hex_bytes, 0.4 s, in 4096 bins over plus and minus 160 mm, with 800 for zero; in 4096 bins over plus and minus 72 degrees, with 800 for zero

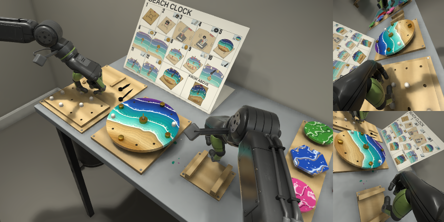R 141 493 392, 0 100 0, -11 0 99, 8, tips 18 31 106, 18 63 108, 6 44 74, -10 41 66, -21 39 59. L -223 537 649, -1 100 0, -99 -1 14, 8, tips 17 -31 107, 18 -64 108, 6 -43 74, -10 -40 66, -21 -40 59. Base. Camera 571, 4 68 73, 100 -6 0

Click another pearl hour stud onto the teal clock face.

800800800800800800EB48008008008008008008008008008008008008008008008017F6901800800800E9E800800800800800800800800800800800800800800800800800800
